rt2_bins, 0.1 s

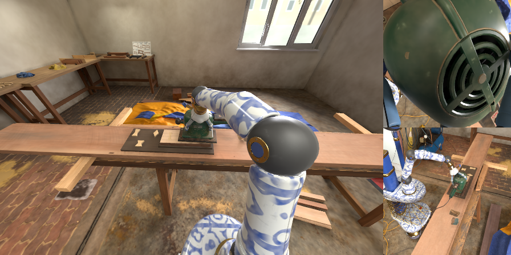R 599 122 228, 49 -3 -87, 41 -88 26, 140, tips 0 -82 145, 74 40 143, -59 32 148. Base. Head 1 39. Camera 26 154 660, 77 2 -63, 2 -100 0

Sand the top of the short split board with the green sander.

0 128 135 127 128 128 128 31 128 128 128 128 128 128 128 128 128 128 128 128 128 128
